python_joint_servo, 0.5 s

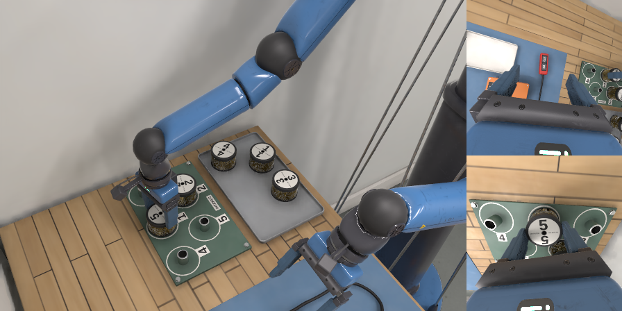R joints -1 36 39 0 -74 165, 616 -203 861, 0 0 -100, 28 -96 0, 69. L joints -6 -9 117 0 -73 -167, 502 173 998, 58 -6 -81, 9 -99 14, 94. Torso joints 817. Base. Camera 811 471 1792, -34 -59 -73, -88 47 3
right.servo_j([-0.023, 0.620, 0.675, 0.001, -1.296, 2.880])
right.gripper.move(0.069)
left.servo_j([-0.098, -0.152, 2.040, 0.004, -1.269, -2.907])
left.gripper.move(0.094)
torso.move(0.817)
base.move(0.000, 0.000, 0.000)

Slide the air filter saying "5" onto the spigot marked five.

right.servo_j([-0.024, 0.589, 0.780, 0.001, -1.369, 2.881])
right.gripper.move(0.060)
